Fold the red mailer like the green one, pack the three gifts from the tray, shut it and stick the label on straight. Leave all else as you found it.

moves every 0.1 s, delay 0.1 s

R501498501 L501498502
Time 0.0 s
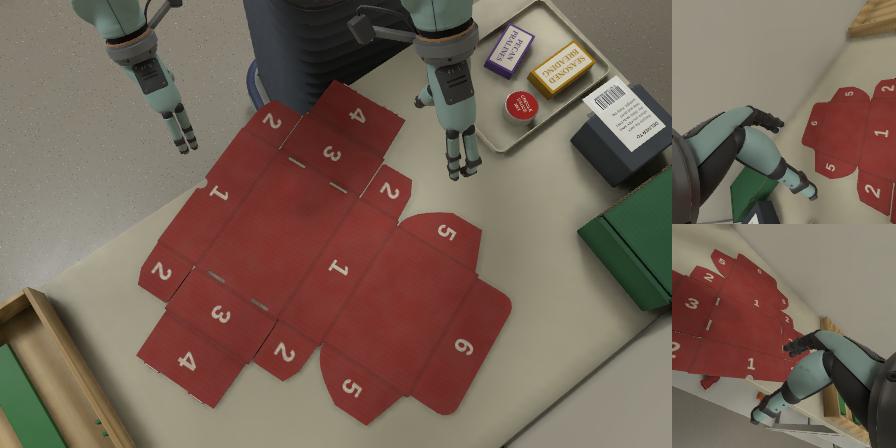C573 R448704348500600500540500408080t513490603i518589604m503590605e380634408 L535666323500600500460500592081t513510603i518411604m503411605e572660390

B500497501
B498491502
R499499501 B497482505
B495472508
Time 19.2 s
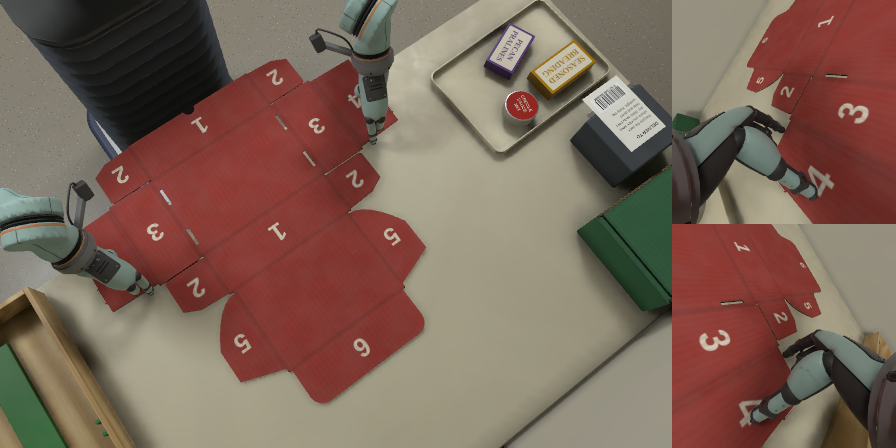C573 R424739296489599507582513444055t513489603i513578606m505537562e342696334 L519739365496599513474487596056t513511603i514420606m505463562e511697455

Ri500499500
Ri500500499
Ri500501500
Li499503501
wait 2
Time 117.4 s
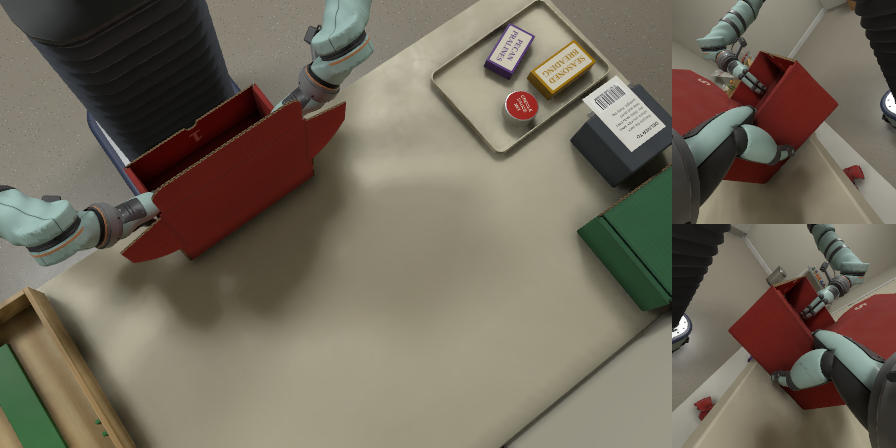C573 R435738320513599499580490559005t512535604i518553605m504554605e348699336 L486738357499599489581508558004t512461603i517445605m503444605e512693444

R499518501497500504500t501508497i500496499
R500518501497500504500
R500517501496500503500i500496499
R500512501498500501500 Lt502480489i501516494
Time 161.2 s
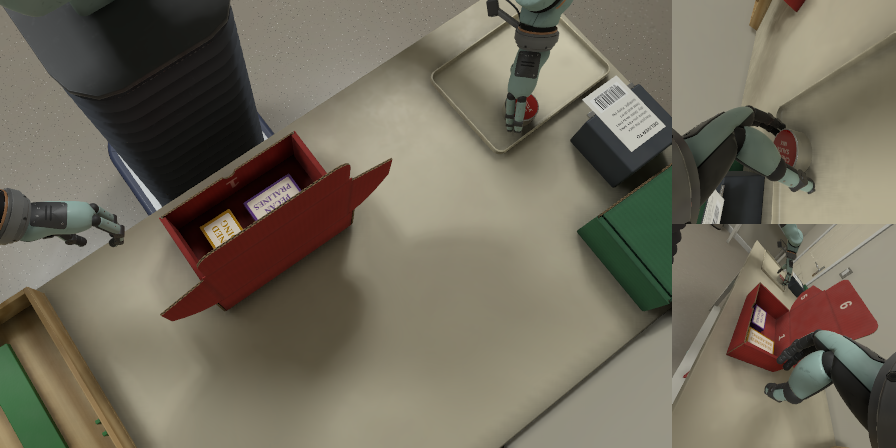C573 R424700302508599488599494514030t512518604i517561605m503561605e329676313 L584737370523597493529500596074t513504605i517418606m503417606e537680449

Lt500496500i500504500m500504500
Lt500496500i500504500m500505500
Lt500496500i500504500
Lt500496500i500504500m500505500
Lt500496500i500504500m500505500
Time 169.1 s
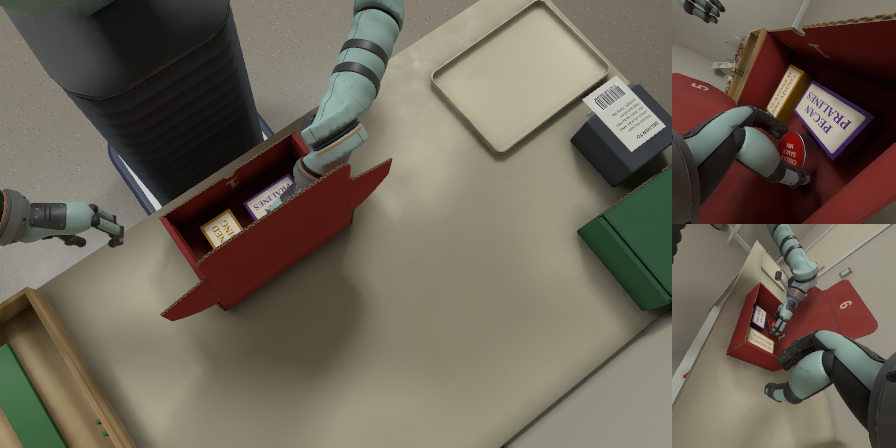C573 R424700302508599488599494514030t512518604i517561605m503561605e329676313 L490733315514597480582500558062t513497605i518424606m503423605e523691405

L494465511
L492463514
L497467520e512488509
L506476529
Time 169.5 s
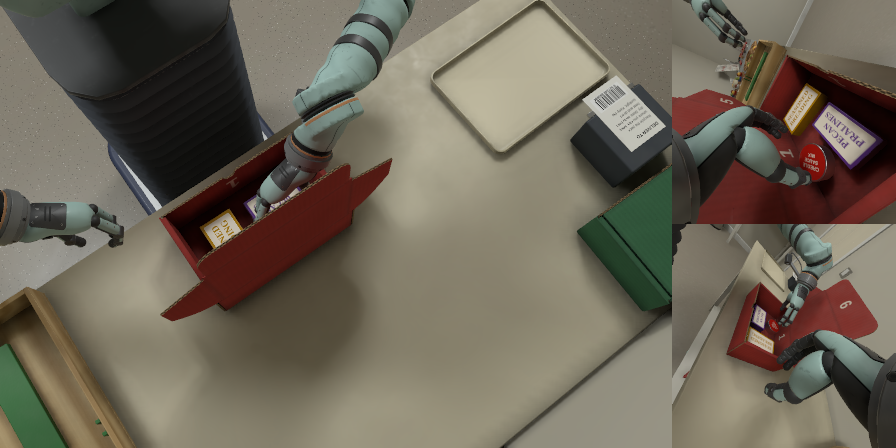C573 R424700302508599488599494514030t512518604i517561605m503561605e328676313 L487719319514597480582500558062t513498605i518424606m503423605e529684406

L515484536
L521490542
L518494535
L509497517
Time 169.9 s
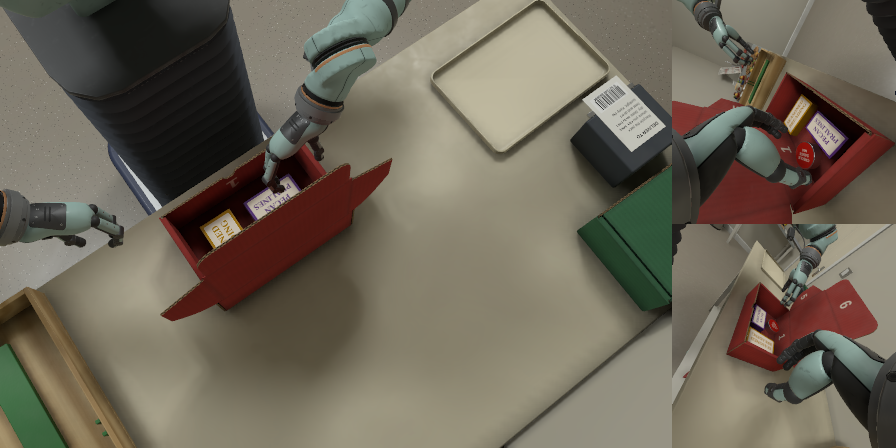C573 R424700302508599489599493514030t512518604i517561605m503561605e328676313 L493711333514597479582500558062t513498605i518424606m503423605e536680420

hold
hold
hold
hold
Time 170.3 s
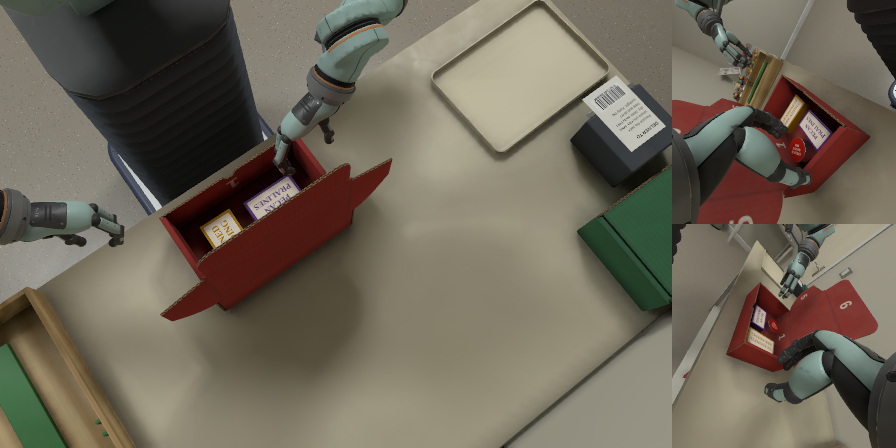C573 R424700302508599488599494514030t512518604i517561605m503561605e329676313 L495711337514597480582500558062t513498605i518424606m503423605e538679424

hold
L500499503
hold
hold
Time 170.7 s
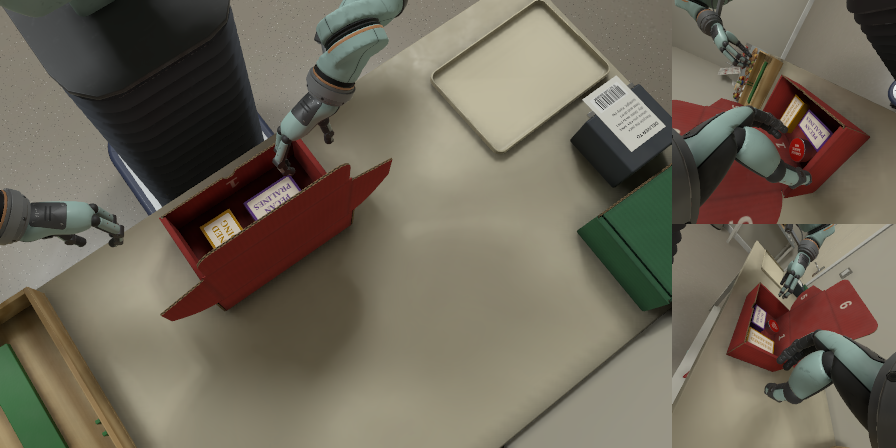C573 R424700302508599488599494514030t512518604i517561605m503561605e329676313 L495711338514597480582500558062t513498605i518424606m503423605e538679424

hold
R511486502498493501500t501494500i500506500m500506500 L507494503501495506500t499497500i500502500m500505500
R522474502497486501500t501488500i500511500m500512500 L516490506503491511500
R526470502497484502500t500484500i500516500m500516500 L521490507504489513500i500502500m500505500
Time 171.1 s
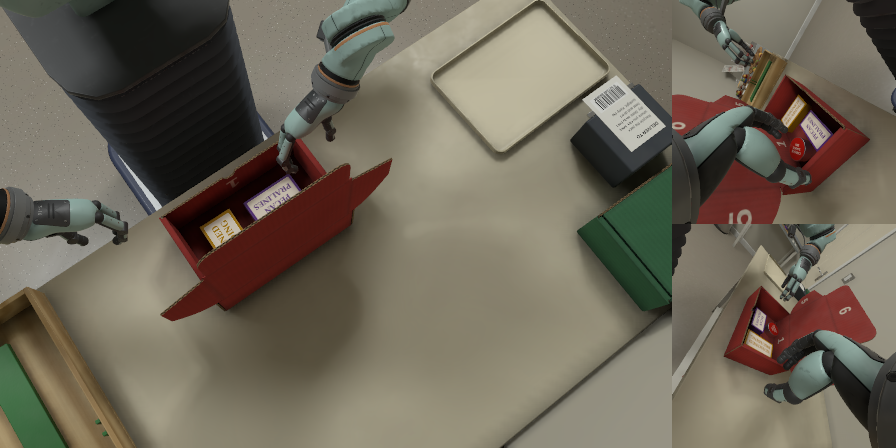C573 R427696302508599487598495522035t513515604i517564605m503564605e331675310 L497709338509598482578504562059t513497605i518425606m503425605e538678425

R526470503497483502500t500482500i500516500m500517500 L520491506504489513500t500497500i500503500m500503500
R526470503497483501500i500512500 L519491506504489513500
R525470503497484501500 L518490507503489513500t500497500
R524470502497484501500e541488485 L518490507503488513500t500501500i500499500
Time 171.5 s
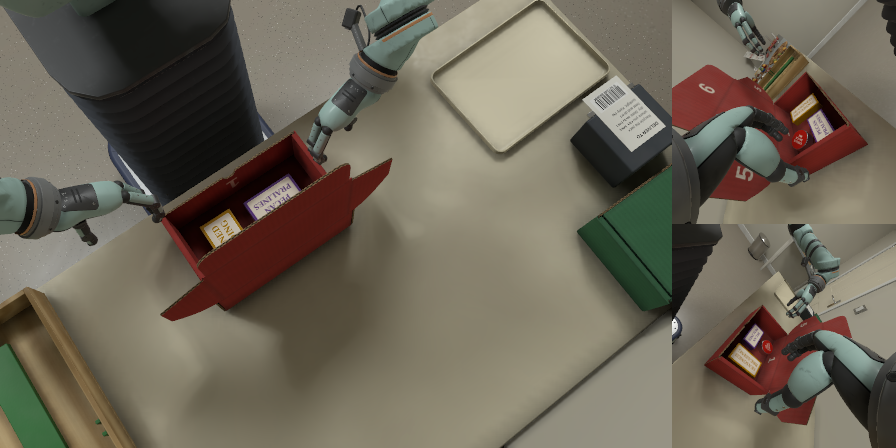C573 R439684302509598485589499546072t513497604i518582606m503582606e346668299 L505706341491599489565514575053t513494605i518428606m504429605e540676431

R524470502497484501500 L519490507504489513500t500496500i500502500m500502500
R525470503496483501500 L519491507504489513500t500501500i500498500m500501500
R526470502496483501500 L518491506504489513500t500497500i500501500m500501500
R527472500497484502500 L519491506504489513500t500500499m500499500
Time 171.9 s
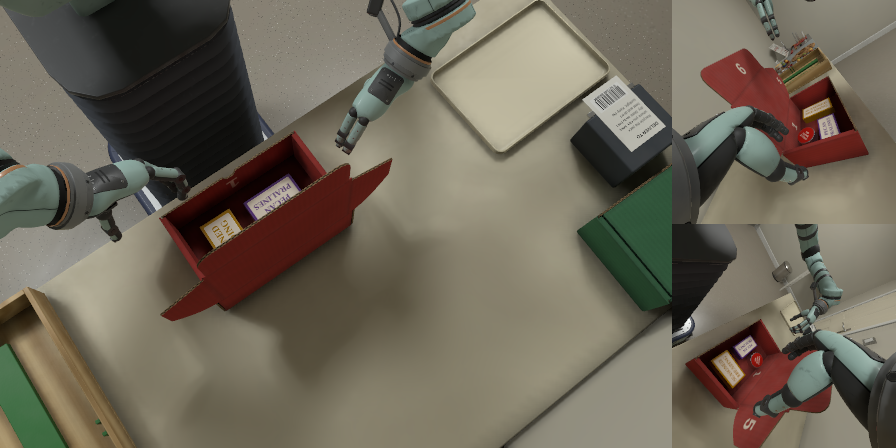C573 R451671303511598483574504567075t513495604i518583606m503583605e364661293 L513702343473596492547521586051t513492605i518428606m504430605e541674437

R529474498497484502500 L519491507503489513500t500499500i500499500m500500499
R534480495496484501500 L518491505503488513500t500495500i500503500m500502500
R538487492496484501500 L517491502504488514500t500501500i500502499m500499500
R541491488497484501500 L517492499504488514500t500501500
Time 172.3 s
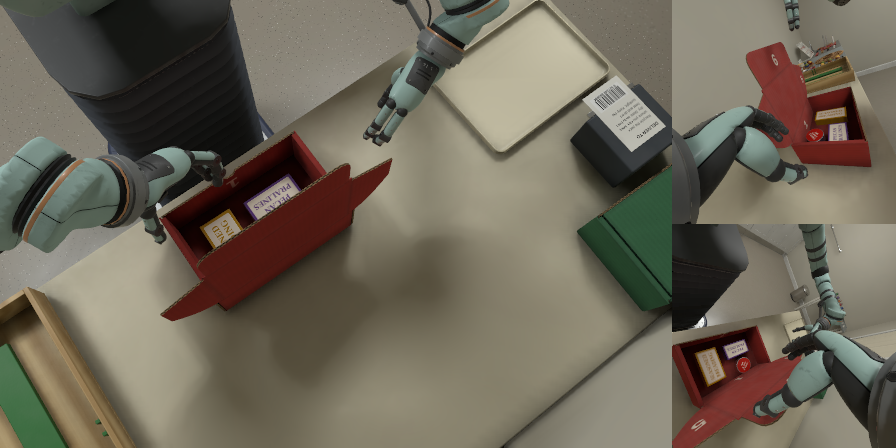C573 R465662300512597481555509583075t513495604i518583606m503583605e383651292 L521698345456589491527523594047t513490605i518429606m504431605e541672442

R540493487497485500500 L516493496504489513500m500499500
R525496492497491500500 L514494493504489512500
L512495490503489512500
L510495486503489512500
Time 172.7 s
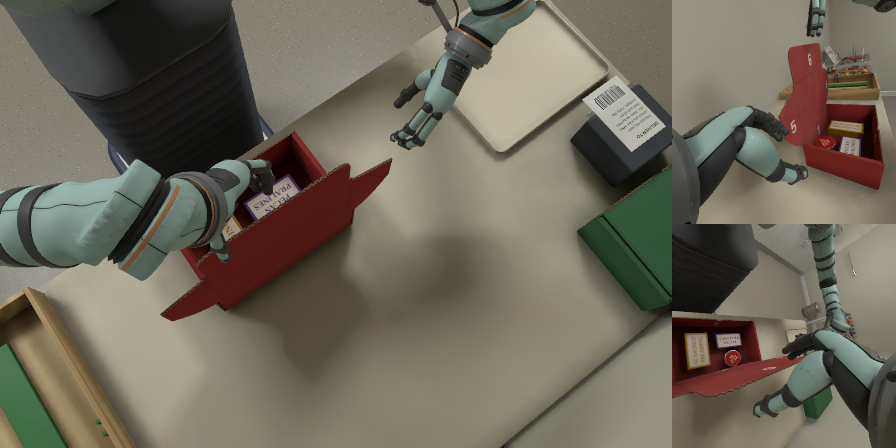C573 R480660296514597480539513591075t513495604i518583606m503583605e403644296 L529696342440579487506520598049t513491605i518430605m504430605e541671442

L508496482504490512500
L509496480504489512500
L511497479503488512500
L511497479503489512500
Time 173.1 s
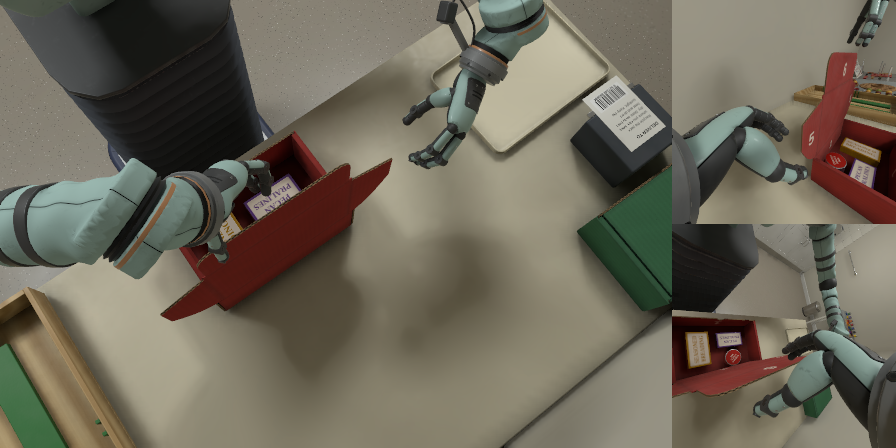C573 R479660296514597480539513591075t513495604i518583606m503583605e403645296 L533694334429567481486513598049t513491605i518430605m504430605e541672436

L510498479504489513500
L507498479504489512500
L503497478503490511500
L494498478502492508500
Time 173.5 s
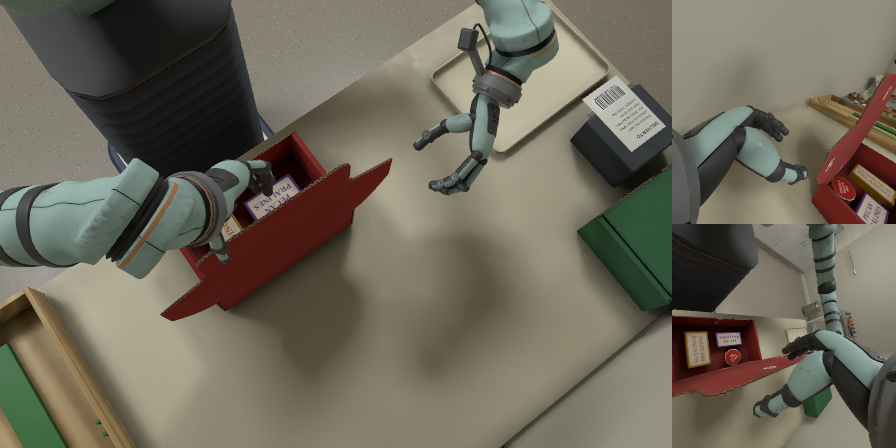C573 R479660296514597480539513591075t513495604i518583606m503583605e403645296 L537693324420554473469502595049t513491605i518430605m504430605e540673428

L485499479501495504500
L477500479
L474501480
L482500488
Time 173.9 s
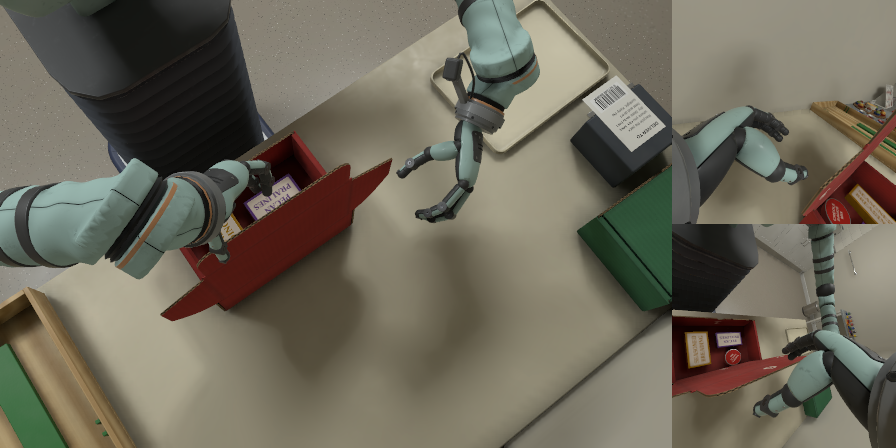C573 R479660296514597480539513591075t513495604i518583606m503583605e403645296 L530694314419550469463499593049t513491605i518430605m504430605e539674422

hold
hold
hold
hold
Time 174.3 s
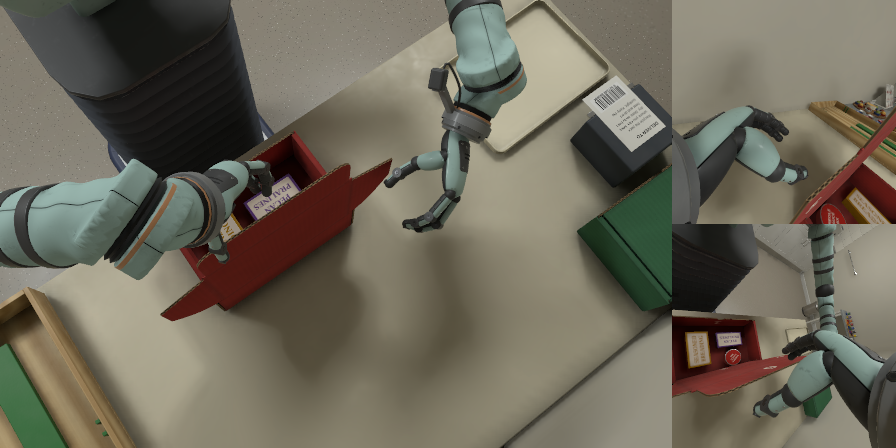C573 R479660296514597480539513591075t513495604i518583606m503583605e403645296 L527694312419550469463499593049t513491605i518430605m504430605e538675420

R499499500
R499499499 L498498499
hold
R498499501
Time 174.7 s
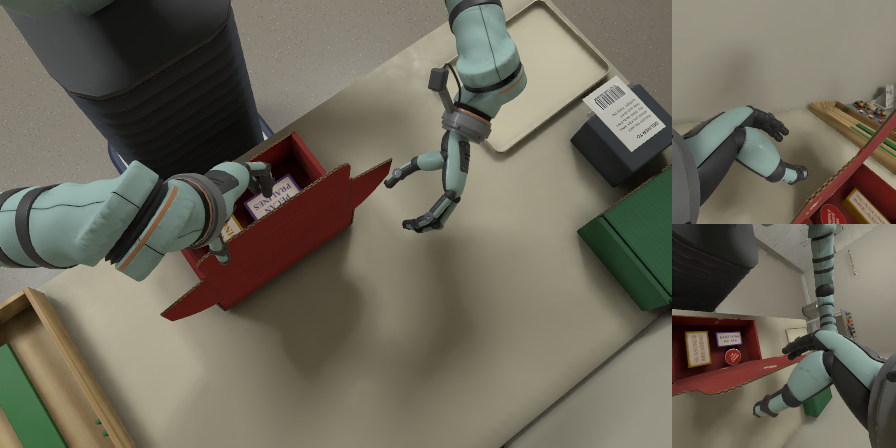C573 R479660295514597480539513591075t513495604i518583606m503583605e403645296 L527694312419550469463499593049t513491605i518430605m504430605e538675419

R498499501
hold
R499501501
R499511502500502499500
R498521502501504499500
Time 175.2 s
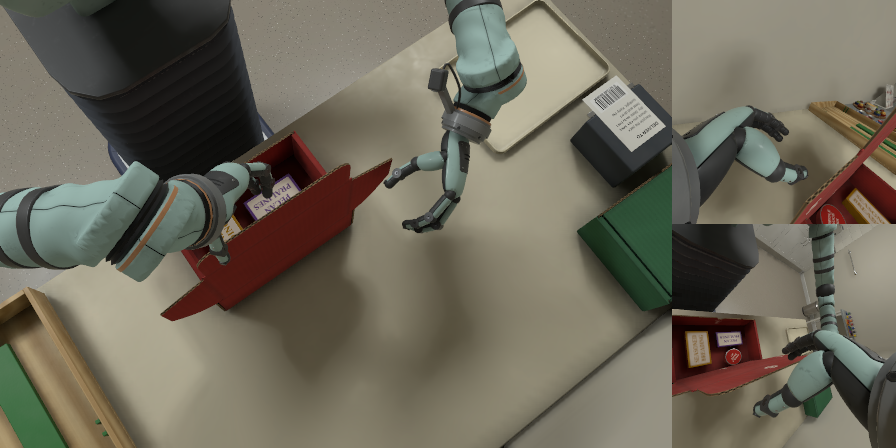C573 R479661296514597480540513591075t513495604i518583606m503583605e403645296 L527694312419550469463499593049t513491605i518430605m504430605e538675419

R498518501502508498500
R498510501502513497500 L497499502500501500500
R498505501502515497500e491515498 L493499510499505503500
R498502501502514497500 L488499518497508506500
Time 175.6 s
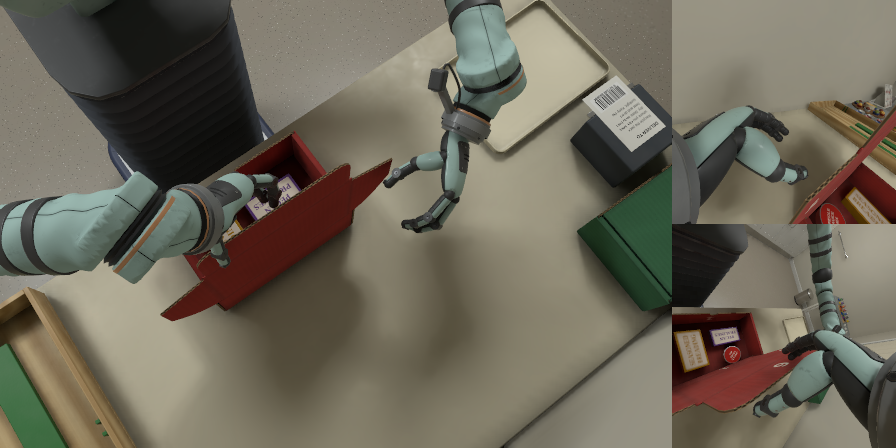C573 R479668296514597480554510584075t513495604i518583606m503583605e399652295 L526694312418549470465499594049t513491605i518430605m504430605e538675419

R499500501501509498500 L483498520497508507500
L480498517498508507500
L477499512498509508500t501502500
L474500506498509509500
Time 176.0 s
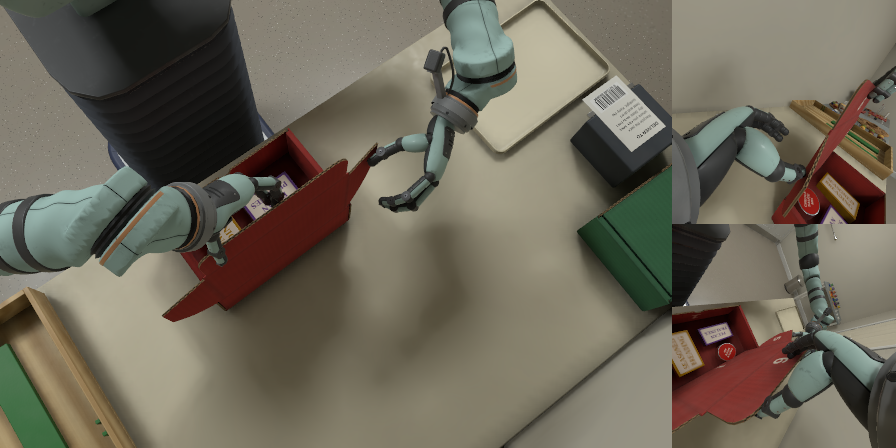C573 R479669296514597480562507578075t510495604i518583606m506584605e396656295 L519694320410539479477499597047t511489604i518430605m504430605e537679424

Rt504501501 L472500498498509510500t502504500
L473500491498509511500e484518477
Rt505502501m497499500 L474500487499509511500t503502500e480519471
L476500486499509510500e480515470
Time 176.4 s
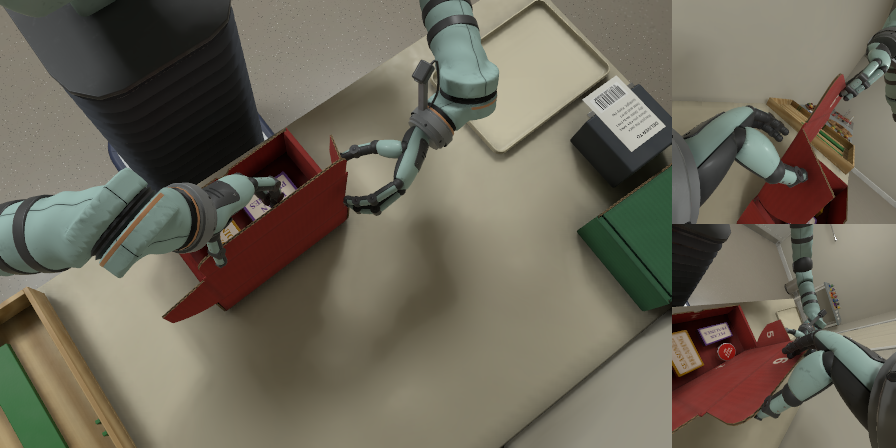C573 R479669296514597480562507578076t510494604i518583606m506583605e396656295 L508694320403524491491499600051t511494604i518430605m504430605e533686419

Rt506503501m496499500 L484500491499505506500e487509480
R499499501500501499500 Lt503499500
Rt506503501m495499500 Lt503498500
Rt506504501 Lt502497500
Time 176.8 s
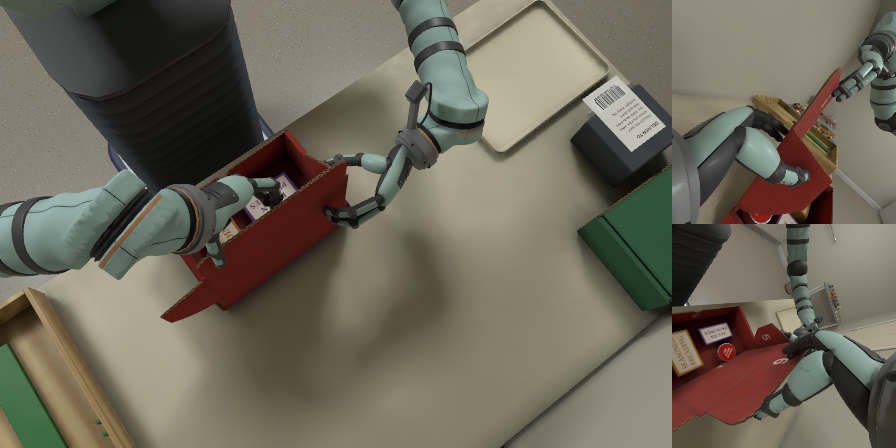C573 R479669296515597480561507579076t511494604i518583606m505583605e396656295 L503694317401517498498500600052t513495604i518430605m504430605e527690412

R500499501 Lt501498500i500502500m500502500
Rt506505501m496500500 L498499498501494500500t500499500i500505500m500505500
L498499496501486500500t499499500m500505500
Rt506505501 L498499495500482499500i500505500m500505500
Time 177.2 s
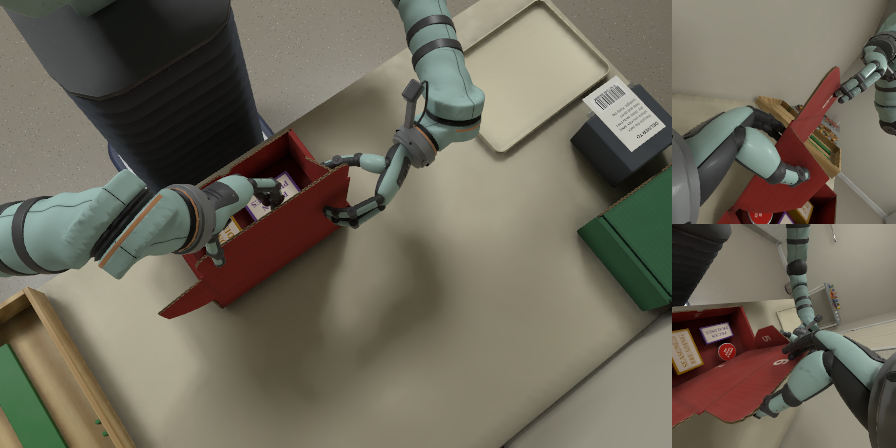C573 R479669296515597480561507579075t512495604i518583606m503582605e396656295 L503694316402517492491499600049t514494604i518433605m504433605e527691413

L498499496500481499500i500505500m500505500
Rm497501500 L498499495500481500500i500505500m500505500
L498499495500482500500i500504500m500505500
Rt503504501 L498499495500482500500i500504500m500505500
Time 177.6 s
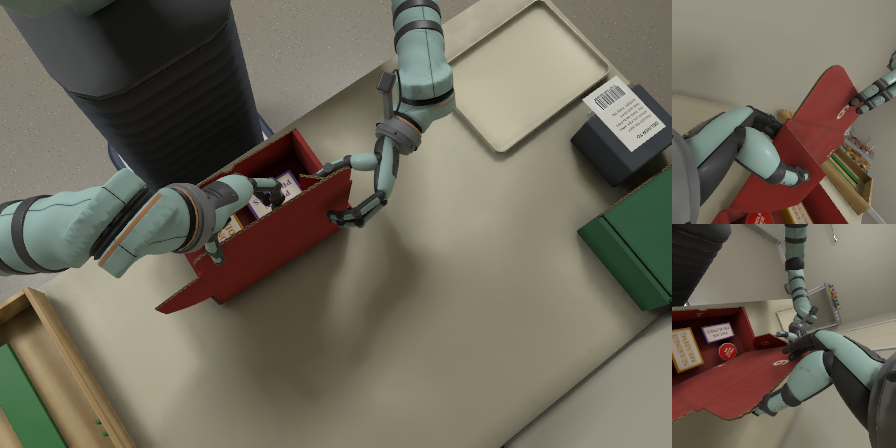C573 R479669296515597480562507578075t515496604i518583606m502583605e396656295 L503694313408518465464499593043t512494604i518439605m504439605e528694422

Rm499501500 L497499495500482500500i500504500m500505500
Rt502504501 L498497497499488500500i500504500m500505500
Rt501503501 Li500504500m500505500
Rm500500501 L499498500500499500500i500504501m500505500
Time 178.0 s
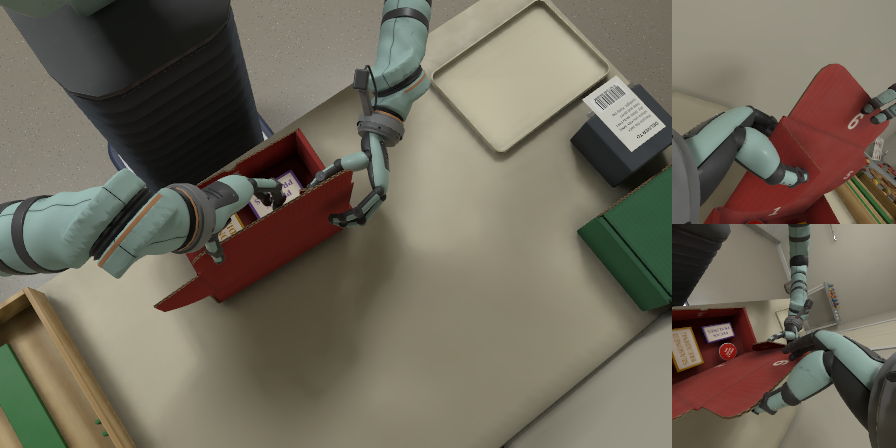C573 R479669296515597480562507578074t515497605i518583606m502583605e396656295 L503694311417517447446499584038t512494604i518443605m504444605e532690427

Rt500502501 Lm500505500
Rm501500501 Li500505500m500505500
Rt499501501i500501500m501502500 Li500507500m500505500
Rt499504500i500498500m501500499 Li500507500m500505500
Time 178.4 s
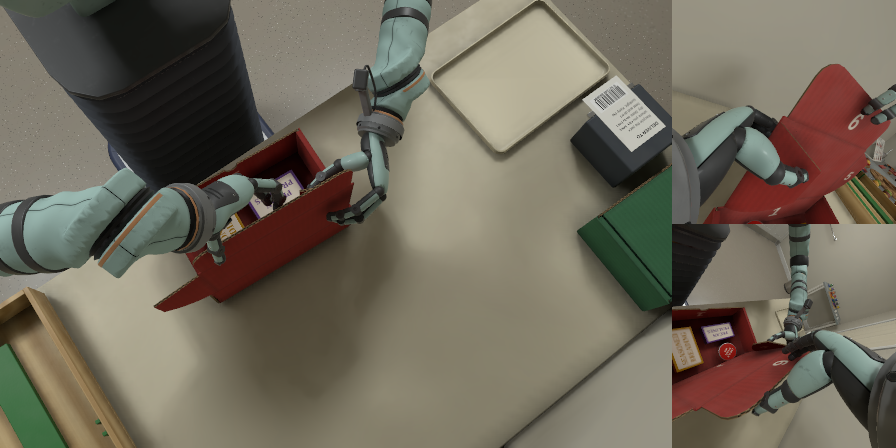C573 R479669296515597480562507578075t514496605i518583606m502583606e396656295 L503694311417517446445499584033t512494604i518448606m504450605e532689427

Rt499510501i500494501m501498499 Li500506500m500505500
Rt500516502i500490502m501495500 Li500507500m500506500
Rt500515501i500491501m500495500 Lt501491500i500504498m500501499
Rt500507500i500496500 Lt501488500i499504498
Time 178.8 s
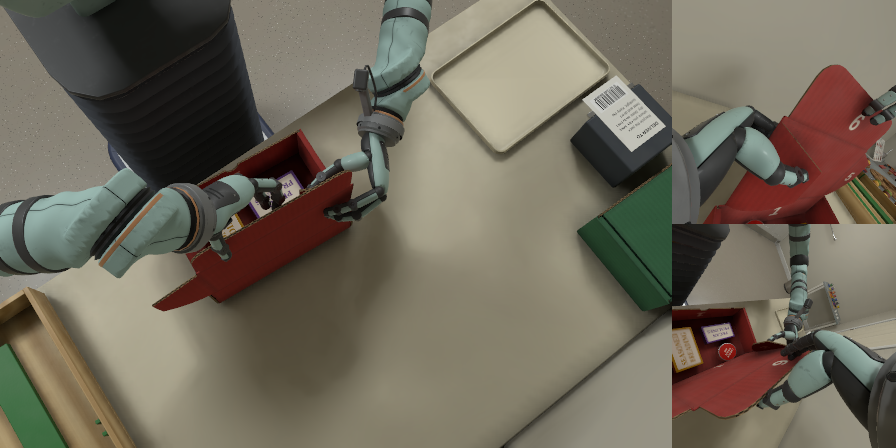C573 R479669296515597480562507578061t512506606i518576607m504582605e396656295 L503694311417517446445499584027t512494604i518455606m504456606e532689427

Rt501499499i500501499m500499500 Lt502485499i499506497m500503498
Rt501494499i500505499 Lt501487499i499507498
Rt501492499i500506499 Lt501489499i500510497m500505498
Rt501492500m499500500 Lt500490499i499511497m500506498
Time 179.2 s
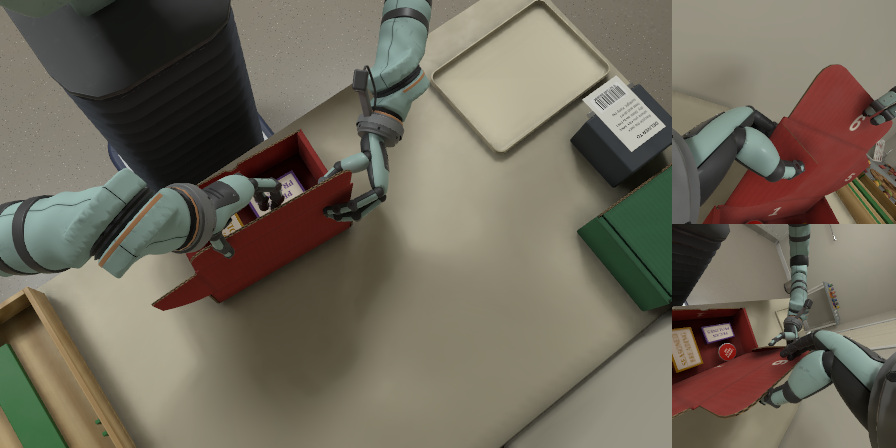C573 R479669296515597480562507578059t512507606i518576606m504581605e396656295 L503694310417517446445499584014t513484604i517457605m504457605e532689427

Rt500494500i500504500m499501500 Lt500490499i499511496m500507498
Rt500495500 Lt500490498i499511495m500506498
Ri500502500 Lt500489497i499512494m501507498
R499498500t501500500i500499500 Lt500487497
